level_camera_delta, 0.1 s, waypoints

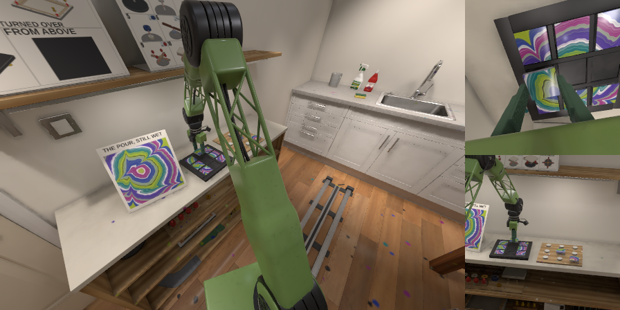R -203 585 757, 1 100 0, 80 0 -60, 53. Base. Camera 1482, 0 63 78, 100 0 0

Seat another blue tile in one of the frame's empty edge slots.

R495508498499505501487 B500500500
